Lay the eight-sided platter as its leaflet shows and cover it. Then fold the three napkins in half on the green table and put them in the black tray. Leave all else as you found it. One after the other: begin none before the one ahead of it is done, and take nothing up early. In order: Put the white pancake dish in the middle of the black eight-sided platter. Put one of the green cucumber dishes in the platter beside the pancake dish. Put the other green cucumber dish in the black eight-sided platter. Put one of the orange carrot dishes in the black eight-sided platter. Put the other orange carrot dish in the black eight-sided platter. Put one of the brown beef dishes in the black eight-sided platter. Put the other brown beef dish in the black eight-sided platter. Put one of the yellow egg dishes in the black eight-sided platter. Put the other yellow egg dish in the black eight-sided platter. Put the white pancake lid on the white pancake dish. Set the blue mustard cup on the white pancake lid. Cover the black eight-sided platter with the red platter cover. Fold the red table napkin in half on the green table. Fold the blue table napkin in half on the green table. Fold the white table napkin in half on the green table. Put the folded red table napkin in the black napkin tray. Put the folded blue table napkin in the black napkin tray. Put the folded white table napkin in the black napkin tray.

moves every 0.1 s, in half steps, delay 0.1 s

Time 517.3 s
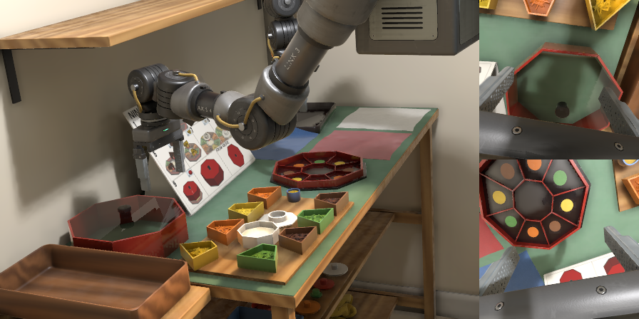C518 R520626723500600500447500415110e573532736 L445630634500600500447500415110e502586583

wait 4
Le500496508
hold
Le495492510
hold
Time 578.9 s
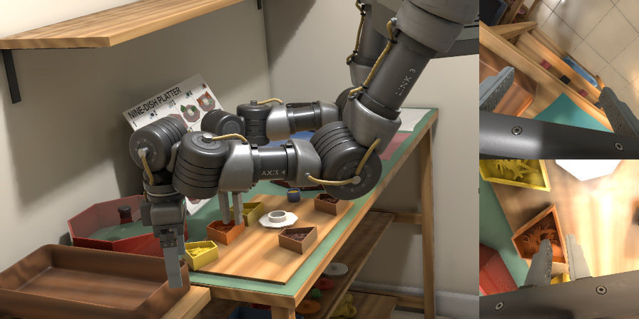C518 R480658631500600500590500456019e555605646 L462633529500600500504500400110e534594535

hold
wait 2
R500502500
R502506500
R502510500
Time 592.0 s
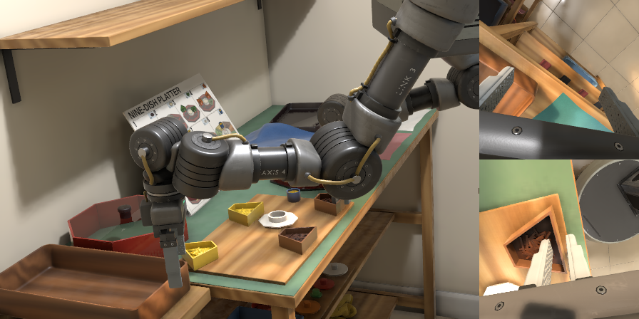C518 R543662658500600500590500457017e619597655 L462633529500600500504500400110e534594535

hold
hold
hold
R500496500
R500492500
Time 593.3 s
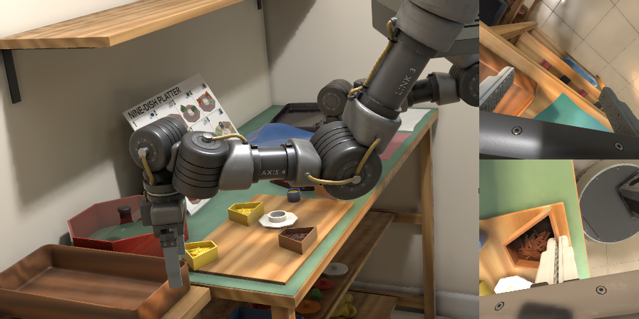C518 R544654663500600499591500459002e620596657 L462633529500600500504500400110e534594535

R523498584502490500500
R525500589502488500500
R527502589502488500500
R528502591502488500500
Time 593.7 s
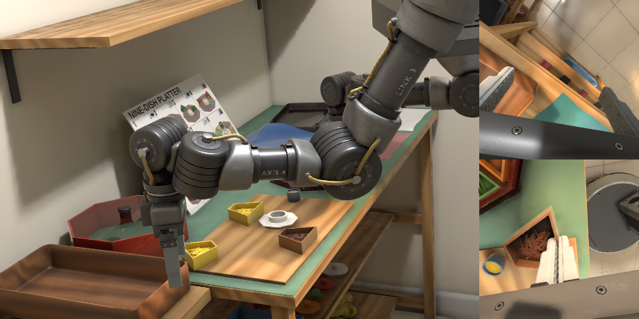C518 R549654680499600499594500466002e616598644 L462633529500600500504500400110e534594535

R525500589502488500500
R526500591502486500500
R525500589502486500500
R526500591502488500500
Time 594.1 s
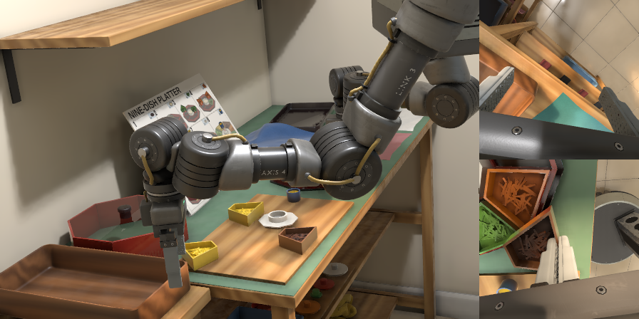C518 R554654698499600499597501475002e605602641 L462633529500600500504500400110e534594535

R524500592502488500500
R524500592502488500500e448514542
R523500584502488498500e442512533
R521498574500490498500e437510524
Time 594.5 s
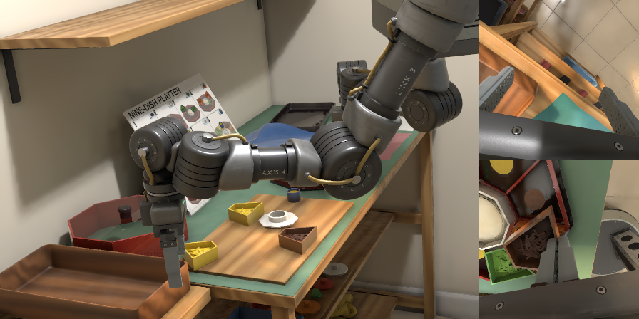C518 R559654716499600500599501483002e594605648 L462633529500600500504500400110e534594535

R516500554500492500500e448506516
R510502537e463504512
R505506518502498500500e481502505
R503510506
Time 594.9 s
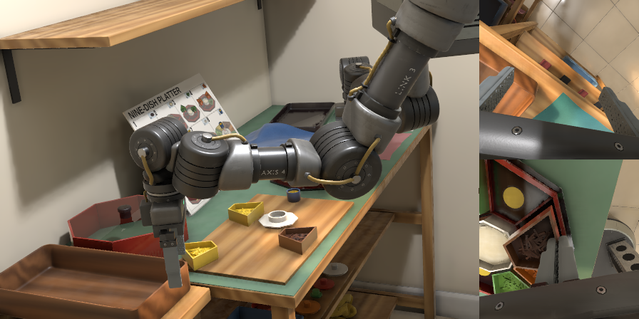C518 R562655726499600500599501488002e583607652 L462633529500600500504500400110e534594535

R502512500
R500512500
R498510500
R500508500
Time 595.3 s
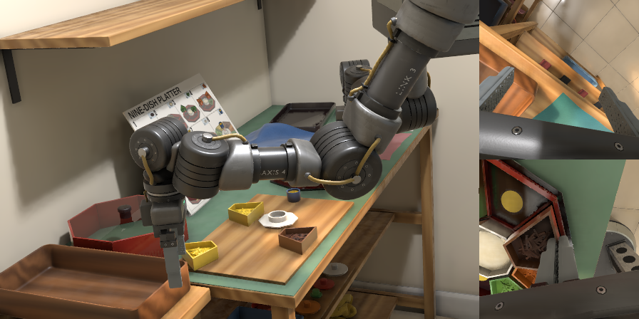C518 R562657727500600500599500488002e582607652 L462633529500600500504500400110e534594535

hold
hold
hold
Re491500495
R500500498
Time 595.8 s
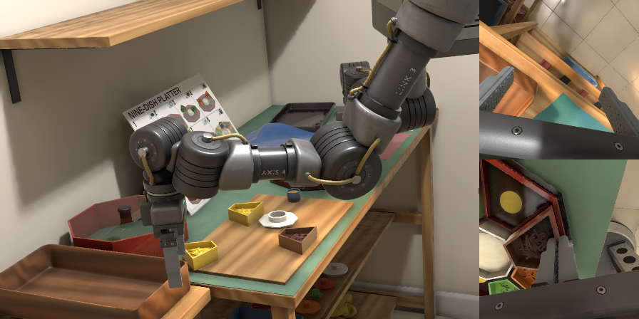C518 R562658727500600500599500488002e581607652 L462633529500600500504500400110e534594535

R500504498
R502506498
R502508498e489500494
R500510500
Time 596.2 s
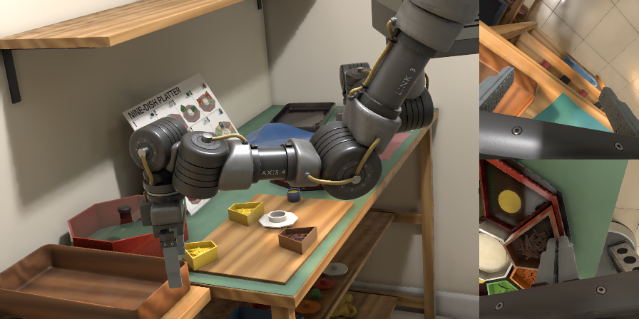C518 R562659726500600500599500488002e580607651 L462633529500600500504500400110e534594535

R500510500
R500510500
R500510500
R500508500e490500498
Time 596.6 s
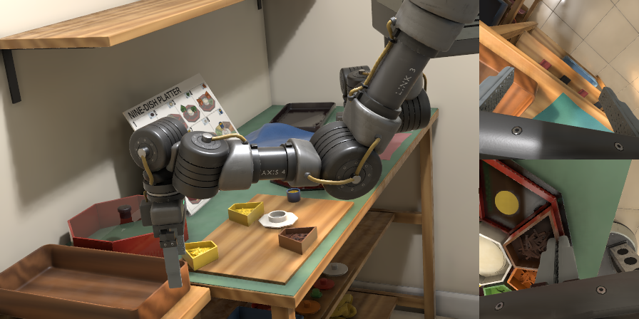C518 R562661726500600500599500488002e578607650 L462633529500600500504500400110e534594535

R500506500e490500498
R500506500e491500497
R500504500
R500504500
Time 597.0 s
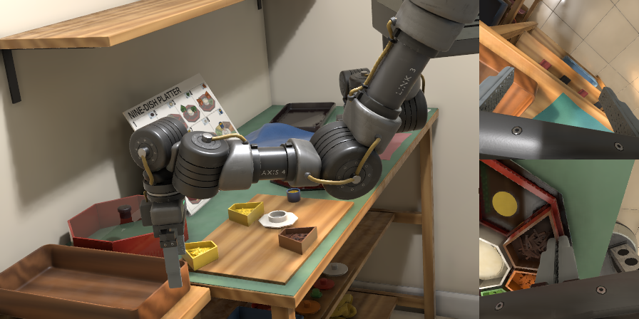C518 R562663726500600500599500488002e577607650 L462633529500600500504500400110e534594535

hold
R500500500
hold
hold
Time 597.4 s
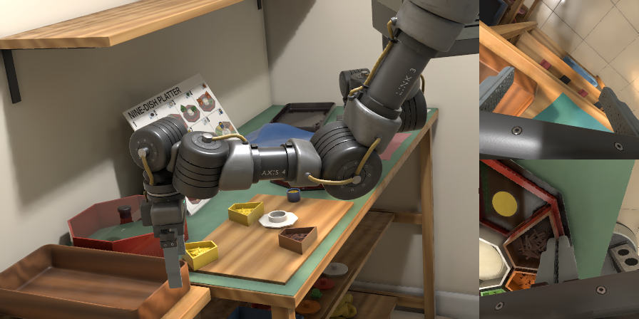C518 R562663726500600500599500488002e577607650 L462633529500600500504500400110e534594535

hold
hold
hold
R500500500500498500517
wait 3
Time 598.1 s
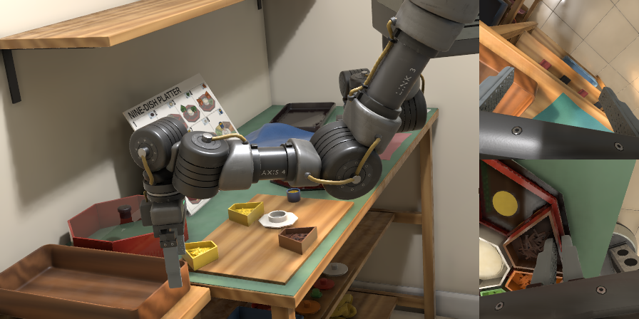C518 R562663726500600500599500489009e577607650 L462633529500600500504500400110e534594535

hold
hold
R500496498
R500490498
R497482496
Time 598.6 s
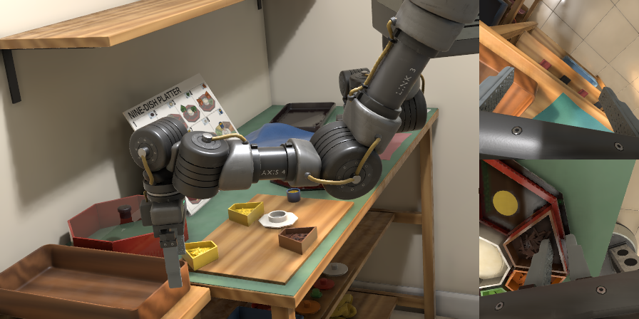C518 R562663726500600500599500489019e577607650 L462633529500600500504500400110e534594535

R493476493500502500500e493500493
R479478479500504500500
R462482465500504500500
R444488448500506500500
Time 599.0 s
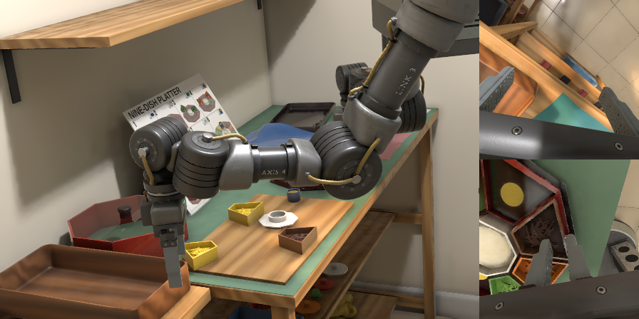C518 R559658723500600500599500487019e576607648 L462633529500600500504500400110e534594535

R432494437500508500500
R427498428500508500500
R423500429498508500500e532496481
R422500427498508502500e531496491
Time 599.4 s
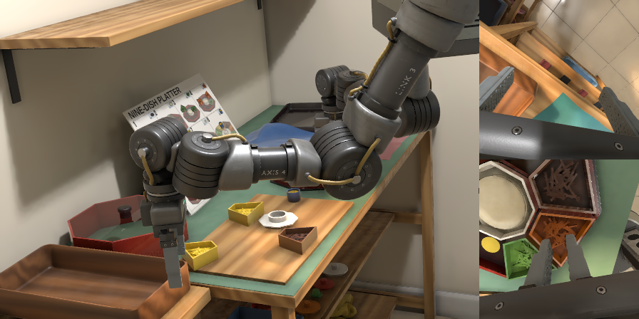C518 R548657713500600501599500483019e581606642 L462633529500600500504500400110e534594535

R423500429500508502500e525498502
R423500429500508500500e518500510
R423500429498508500500e509502519
R426500424498508502500e505502519
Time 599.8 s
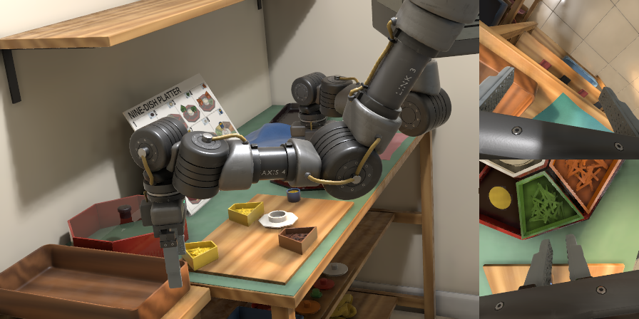C518 R532657698500600501597500477019e587606643 L462633529500600500504500400110e534594535

R436500423498508502500e503502518
R453500416500508500500e510500515
R470500409500508500500e518498511
R486500403500508500500e528496510
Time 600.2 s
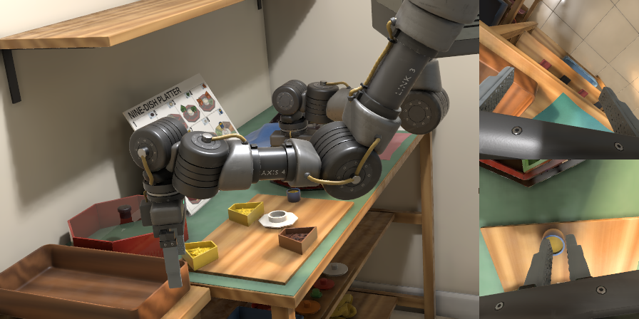C518 R519657681500600500596500472019e589606647 L462633529500600500504500400110e534594535

R497500397498508500500e530494514
R503500394498508500500
R505500396498506502500
R505500396498506502500
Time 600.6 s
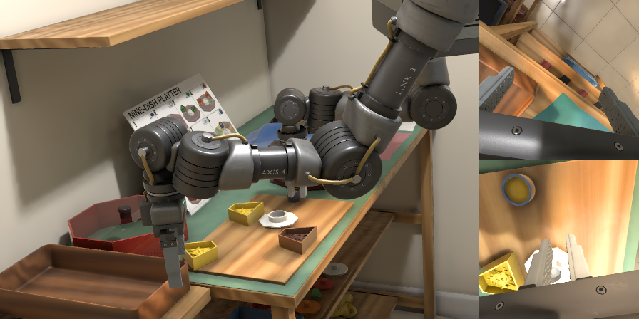C518 R518657658500600501594500466019e595605651 L462633529500600500504500400110e534593535

R505500394498508500500
R503500394498508500500
R503500394500508500500
R505500396500506500500
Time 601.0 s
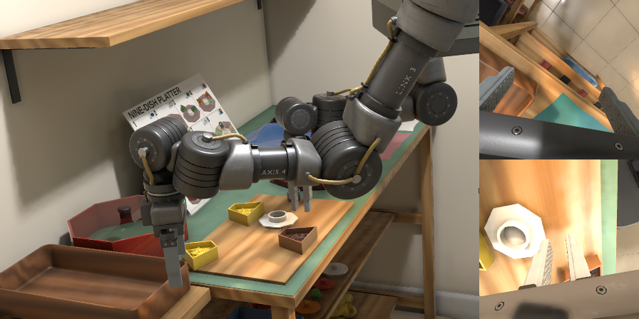C518 R519657636499600500592501461019e594605658 L462633529500600500504500400110e534594535

R503500400498506500500
R503502413498506498500
R501502427
R501502451500504500500
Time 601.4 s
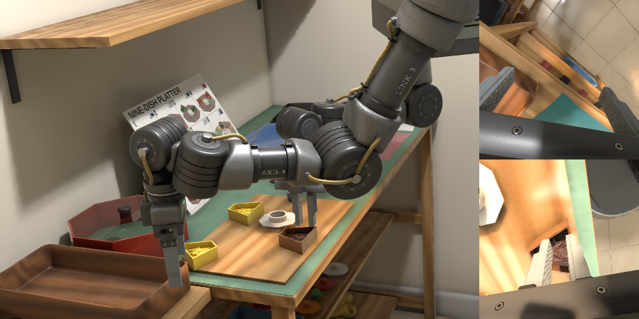C518 R520657617500600500590500457019e586606659 L462633529500600500504500400110e534594535

R500502472
hold
hold
hold
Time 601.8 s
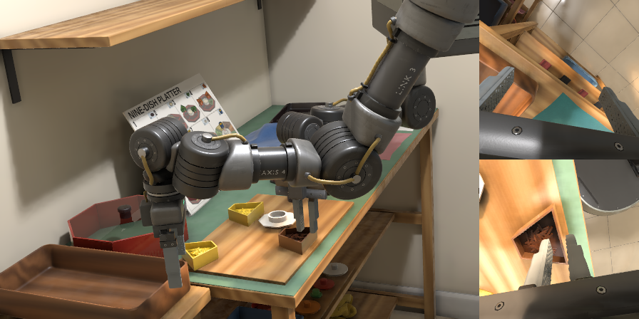C518 R520657612499600501590501455019e582607658 L462633529500600500504500400110e534594535

hold
hold
R500502498
R500504498
R502508498500498500500
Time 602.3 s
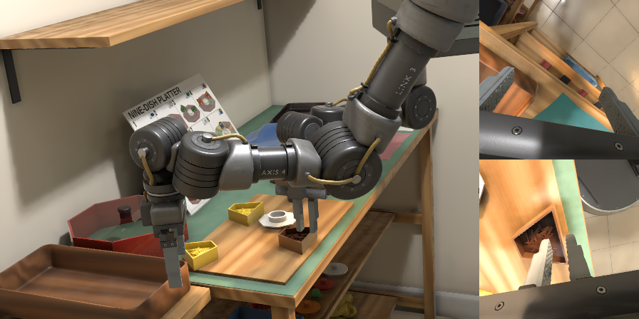C518 R520657611499600500590501456019e582607658 L462633529500600500504500400110e534594535

R502510498
R502512500
R500512500
R500512500
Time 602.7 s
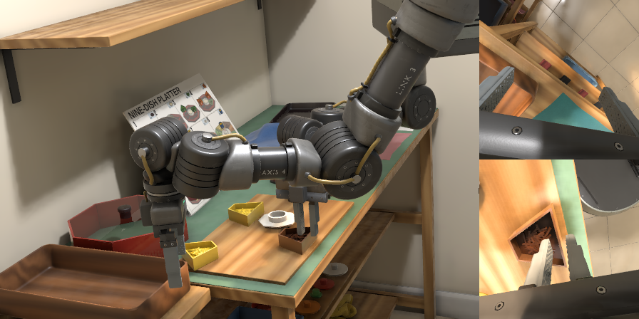C518 R520659611499600500590501456019e582607658 L462633529500600500504500400110e534594535

R500510500
R500510500
R500508500
hold
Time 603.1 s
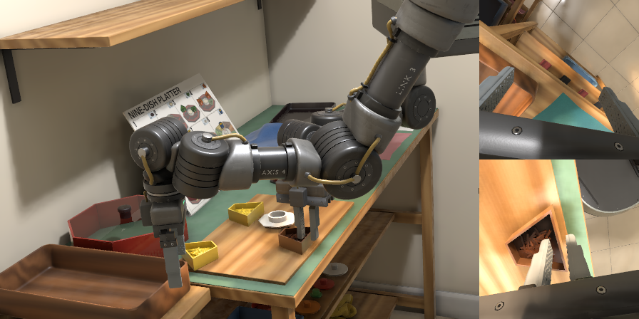C518 R520662611500600500590501456019e582607658 L462633529500600500504500400110e534593535

hold
hold
R502500500500500500481
hold
hold
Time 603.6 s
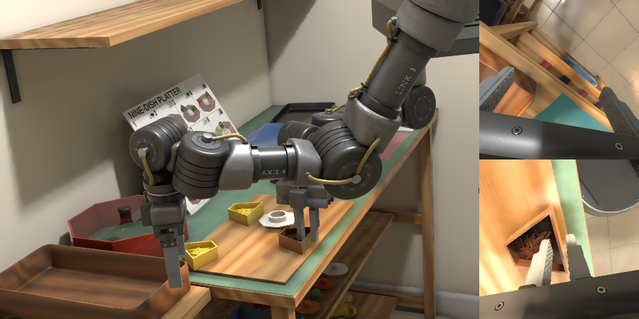C518 R520662611499600500590501456015e582607658 L462633529500600500504500400110e534594535

hold
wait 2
R500496500
R500490500
R500482500
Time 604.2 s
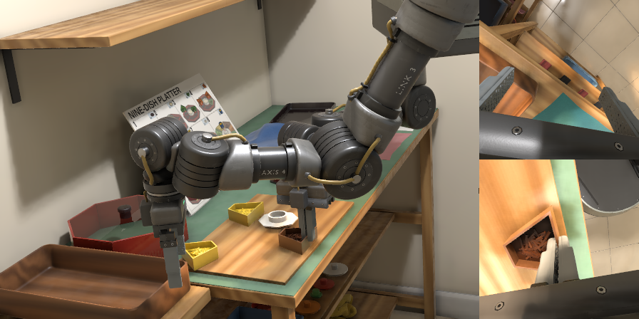C518 R520662611500600500590501456002e582607658 L462633529500600500504500400110e534594535

R500478500
R499474504500502500500
R499474508500506500500
R499478520500514500500
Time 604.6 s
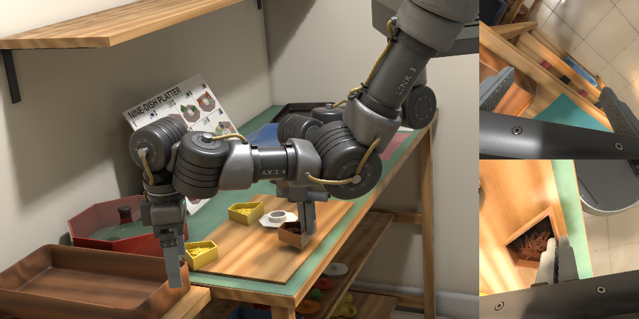C518 R520658611499600500590501456002e582607658 L462633529500600500504500400110e534594535

R496484531500520500500
R495492545500528500500
R495498551500534500500
R494500555500536500500
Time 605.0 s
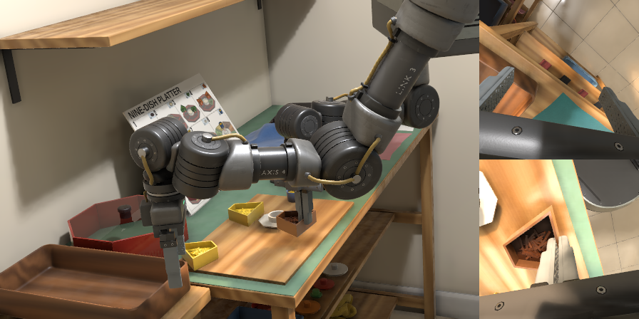C518 R519655616500600500585500447002e585607659 L462633529500600500504500400110e534593535

R494500555500536500500
R494500557500538500500
R494498555500538500500
R494500555502536500500
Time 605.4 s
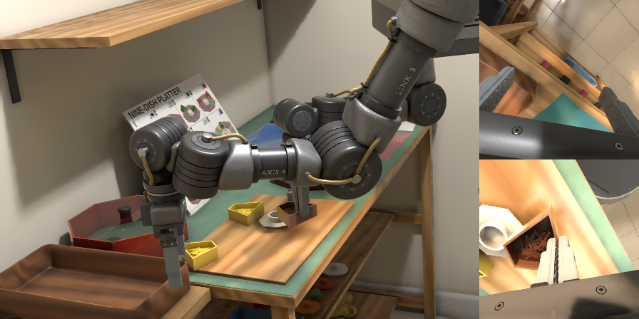C518 R518655629500600499566500425002e589606661 L462633529500600500504500400110e534593535

R494500555502536500500
R492500558502536500500
R492500556500538500500
R494500555500538500500
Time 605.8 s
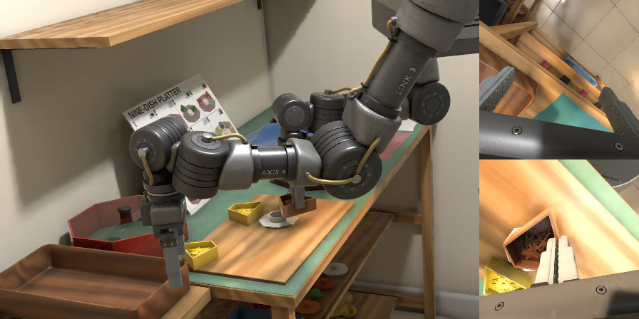C518 R517655640500600500544500410002e591606661 L462633529500600500504500400110e534593535

R494498555500536502500
R494498557502536502500
R494500555502536500500
R494500555500536500500
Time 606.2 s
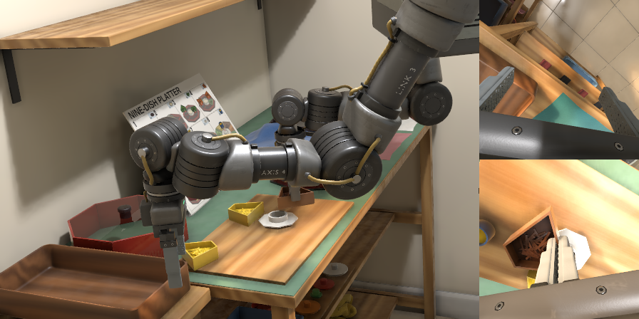C518 R515654651499600500519500402002e592605660 L462633529500600500504500400110e534593535

R494500555500536500500
R494500555500536500500
R494500555502538500500
R494498555500538500500
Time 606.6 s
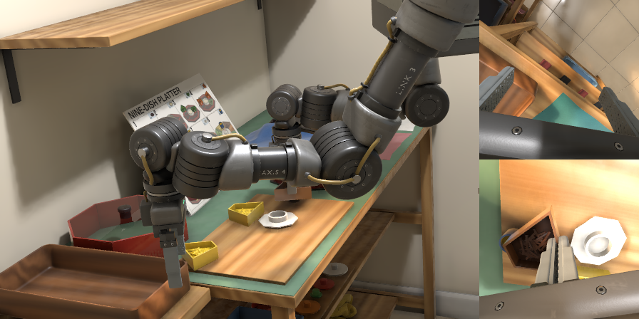C518 R514655663499600500493500400002e591606659 L462633529500600500504500400110e534594535

R492498558500536500500
R492500554500536500500
R494500555502536500500
R494498555502536500500
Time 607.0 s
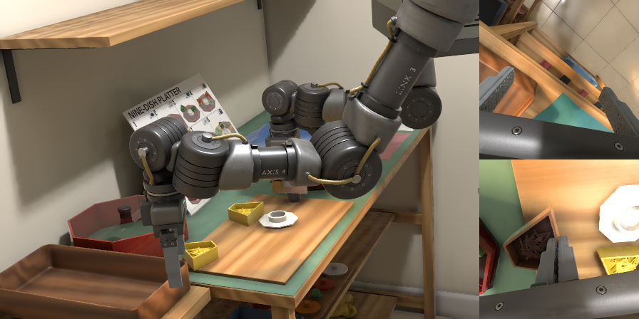C518 R513655674500600499467499406002e588606659 L462633529500600500504500400110e534594535

R494498557500536500500
R494500555500538500500e476502504
R494500555500536500500e477502505
R494500555502536500500e476502514
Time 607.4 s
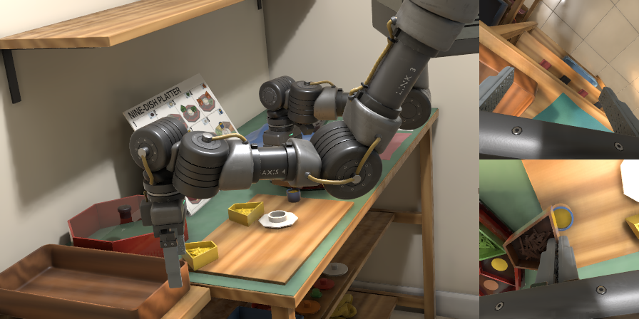C518 R512655685499600499447499415002e583607660 L462633529500600500504500400110e534594535

R494498555502536500500
R494498555500538500500
R494500555500536500500
R492500556500536500500
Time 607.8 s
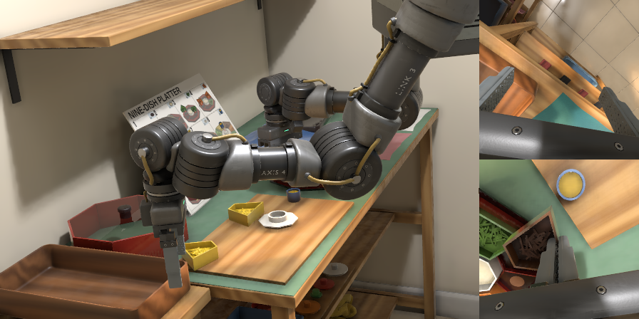C518 R510655697499600500424499435002e578607663 L462633529500600500504500400110e534594535

R494498555502536500500
R494498555500538500500
R494500555500538500500
R492498558500538500500
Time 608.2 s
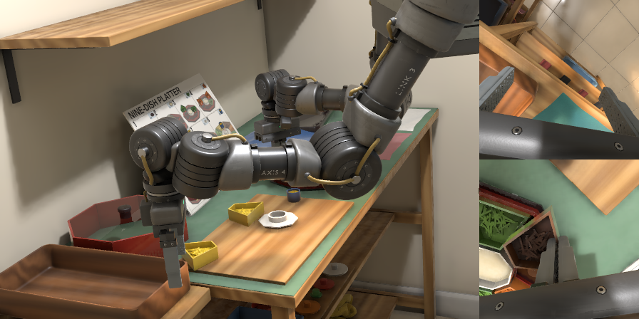C518 R509655708499600500410499456002e572606667 L462633529500600500504500400110e534594535

R494498555502536500500
R494498555500536500500
R494500555500536500500
R494500553500536500500
